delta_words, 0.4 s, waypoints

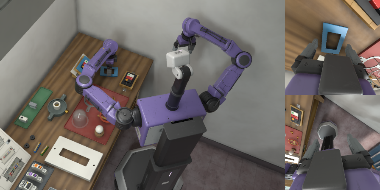R 393 1306 1221, 0 100 0, 96 0 29, 94. L -27 1589 1290, 0 100 -1, 3 -1 -100, 94. Base. Camera 1632, 10 82 56, 99 -12 0

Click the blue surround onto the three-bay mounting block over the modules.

R right 0 L left 2 down 28 near 1 tipaway 0
